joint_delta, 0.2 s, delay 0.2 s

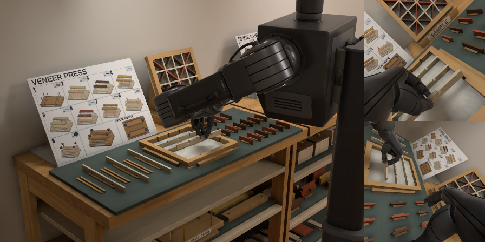R joints -38 62 38 118 83 -62 -24, 379 -413 163, 0 0 -100, 87 50 0, 81, tips 13 -11 103, 20 89 104, 5 90 105, -9 33 56, -18 32 50. L joints 61 -4 -95 89 27 -80 81, 421 -171 69, -4 1 -100, -95 30 4, 2, tips 12 -33 105, 17 -47 105, 3 -47 104, -8 -34 56, -18 -33 50. Torso joints 831. Base. Camera -320 1216 705, 48 -80 -35, -86 -51 0

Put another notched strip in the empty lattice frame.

R500500500500501500499500t500500500i500500500r500500500l500500500 L496499497498490502508498t501491497i500504499m500503499r500500500l500500500 B500500500
